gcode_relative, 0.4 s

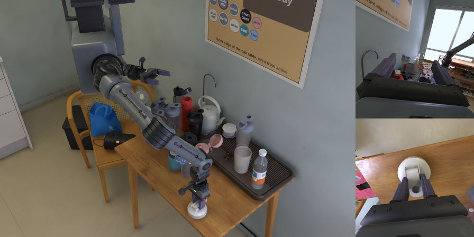R 365 -481 51, 0 0 -100, -47 88 0, 33. L 313 148 355, 70 -70 17, -71 -71 0, 94. Base. Camera 87 -1533 1410, 14 77 -62, 98 -19 -2

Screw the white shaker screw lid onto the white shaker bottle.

T1 G91 G1 X4.9 Y4.0 Z38.3 A0.0 B-0.1 C6.1 S0.3
T2 G91 G1 X0.0 Y0.0 Z0.0 A0.0 B0.0 C0.0 S94.0
